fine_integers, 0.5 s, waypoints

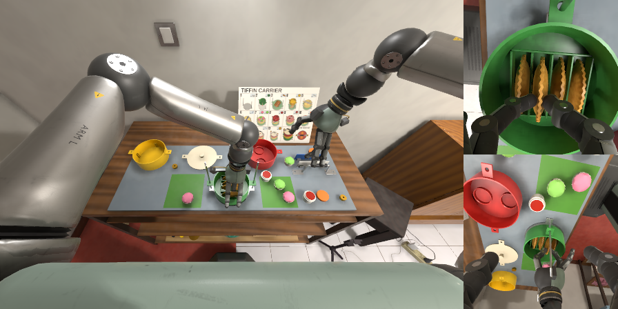R 506 -245 282, -4 38 -92, -97 -25 -6, 96, tips 0 -57 145, 23 100 131, 0 56 146, -23 102 129. L 443 -5 87, 1 11 -99, 100 1 1, 5, tips 0 11 145, 23 -95 136, 0 -12 147, -23 -89 139. Base. Head 0 52. Camera 131 -2 695, 61 0 -79, 0 -100 0
50629,-24548,28240,-22470,17215,3797,9569,0,-5740,14493,2303,10028,13129,0,5600,14633,-2303,10225,12925,44279,-459,8700,-21626,-21789,-1349,493,0,1100,14532,2303,-9501,13573,0,-1163,14673,-2303,-8933,13861,0,0,0,-14,9072

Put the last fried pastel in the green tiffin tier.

50630,-24548,28241,-22470,17216,3797,9674,0,-5826,14481,2303,10319,12849,0,5611,14606,-2303,10187,12941,44277,-440,7767,-21627,-21791,-1353,0,0,608,14338,2303,-9499,13596,0,-321,14343,-2303,-8937,13856,3,-2,4,6,9074
